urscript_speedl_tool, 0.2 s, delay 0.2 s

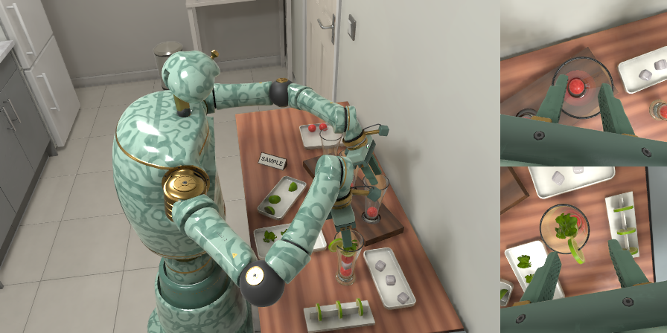R 172 849 745, 17 99 2, 9 0 -100, 59. L 308 882 990, 46 86 -21, -43 0 -91, 38. Base. Camera 1083, -5 64 77, 100 8 0

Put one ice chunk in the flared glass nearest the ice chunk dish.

speedl(in_tool([0.180, -0.005, 0.113, 0.01, -0.15, 0.05]), a=5) # right
rq_move(171) # right
speedl(in_tool([-0.104, -0.122, -0.139, 0.12, -0.15, -0.22]), a=5) # left
rq_move(166) # left
set_base([0.000, 0.000, 0.00])
